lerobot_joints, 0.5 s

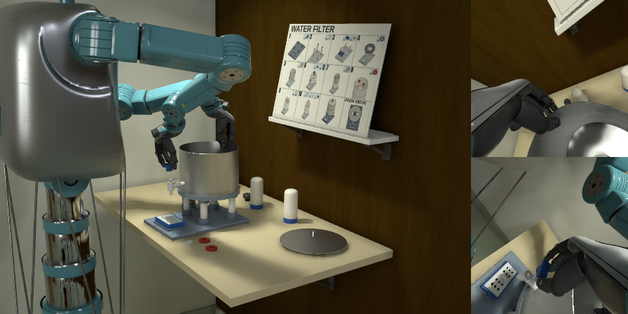R joints 87 23 -123 118 -149 31 -148, 328 13 210, 24 1 -97, -3 100 0, 29, tips 16 26 124, 25 76 126, 6 63 123. L joints 46 1 -48 78 -3 -94 69, 552 60 238, 0 0 -100, -90 -45 0, 10, tips 15 -33 124, 24 -58 125, 7 -57 126. Torso joints 408. Base. Camera -395 -1468 618, 53 82 -23, 84 -54 1
{"right_j1.pos": 87.4, "right_j2.pos": 22.6, "right_j3.pos": -123.1, "right_j4.pos": 117.7, "right_j5.pos": -149.1, "right_j6.pos": 31.4, "right_j7.pos": -148.3, "right_grip.pos": 30, "right_thumb_x.pos": 16.2, "right_thumb_y.pos": 25.7, "right_thumb_z.pos": 123.6, "right_index_x.pos": 25.1, "right_index_y.pos": 76.0, "right_index_z.pos": 125.8, "right_middle_x.pos": 5.7, "right_middle_y.pos": 62.7, "right_middle_z.pos": 123.0, "left_j1.pos": 46.1, "left_j2.pos": 0.9, "left_j3.pos": -48.2, "left_j4.pos": 77.9, "left_j5.pos": -3.4, "left_j6.pos": -94.4, "left_j7.pos": 68.9, "left_grip.pos": 10, "left_thumb_x.pos": 15.5, "left_thumb_y.pos": -33.4, "left_thumb_z.pos": 124.3, "left_index_x.pos": 23.7, "left_index_y.pos": -58.4, "left_index_z.pos": 125.5, "left_middle_x.pos": 6.7, "left_middle_y.pos": -57.5, "left_middle_z.pos": 125.6, "t1.pos": 407.9, "forward.pos": 0.0, "left.pos": 0.0, "turn_left.pos": 0.0}

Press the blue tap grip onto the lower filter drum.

{"right_j1.pos": 87.4, "right_j2.pos": 22.5, "right_j3.pos": -123.1, "right_j4.pos": 117.7, "right_j5.pos": -149.1, "right_j6.pos": 31.4, "right_j7.pos": -148.3, "right_grip.pos": 14, "right_thumb_x.pos": 19.9, "right_thumb_y.pos": 43.8, "right_thumb_z.pos": 118.5, "right_index_x.pos": 21.4, "right_index_y.pos": 53.9, "right_index_z.pos": 119.9, "right_middle_x.pos": 6.7, "right_middle_y.pos": 66.7, "right_middle_z.pos": 125.0, "left_j1.pos": 46.0, "left_j2.pos": 0.9, "left_j3.pos": -48.2, "left_j4.pos": 77.7, "left_j5.pos": -3.5, "left_j6.pos": -94.1, "left_j7.pos": 69.0, "left_grip.pos": 0, "left_thumb_x.pos": 15.6, "left_thumb_y.pos": -37.4, "left_thumb_z.pos": 123.4, "left_index_x.pos": 23.8, "left_index_y.pos": -53.0, "left_index_z.pos": 124.8, "left_middle_x.pos": 6.7, "left_middle_y.pos": -51.5, "left_middle_z.pos": 125.6, "t1.pos": 408.0, "forward.pos": 0.0, "left.pos": 0.0, "turn_left.pos": 0.0}
